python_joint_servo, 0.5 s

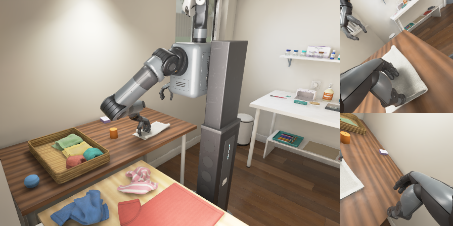R joints 5 75 -35 130 39 -45 35, 476 -237 907, -1 0 -100, 91 42 0, 50, tips 16 14 124, 27 80 125, 6 80 125, -16 80 121. L joints 18 53 -60 115 61 -43 -34, 385 82 761, 1 -1 -100, -10 99 -1, 52, tips 17 -13 123, 27 -81 125, 6 -82 124, -15 -79 121. Torso joints 712. Base. Camera -560 910 1378, 61 -70 -36, -75 -66 2
right.servo_j([0.083, 1.316, -0.607, 2.266, 0.674, -0.792, 0.617])
right.gripper.move(0.050)
right.move_thumb(0.016, 0.014, 0.124)
right.move_index(0.027, 0.080, 0.125)
right.move_middle(0.006, 0.080, 0.125)
right.move_ring(-0.016, 0.080, 0.121)
left.servo_j([0.310, 0.921, -1.044, 2.003, 1.064, -0.751, -0.586])
left.gripper.move(0.052)
left.move_thumb(0.017, -0.013, 0.123)
left.move_index(0.027, -0.081, 0.125)
left.move_middle(0.006, -0.082, 0.124)
left.move_ring(-0.015, -0.079, 0.121)
torso.move(0.712)
base.move(0.000, 0.000, 0.000)

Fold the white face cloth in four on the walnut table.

right.servo_j([0.085, 1.316, -0.608, 2.265, 0.675, -0.793, 0.616])
right.move_thumb(0.017, 0.014, 0.124)
right.move_index(0.026, 0.080, 0.125)
right.move_middle(0.006, 0.079, 0.125)
right.move_ring(-0.015, 0.080, 0.121)
left.servo_j([0.305, 0.937, -1.042, 2.001, 1.081, -0.745, -0.604])
left.gripper.move(0.022)
left.move_thumb(0.017, -0.032, 0.121)
left.move_index(0.025, -0.068, 0.123)
left.move_middle(0.006, -0.072, 0.124)
left.move_ring(-0.015, -0.070, 0.121)
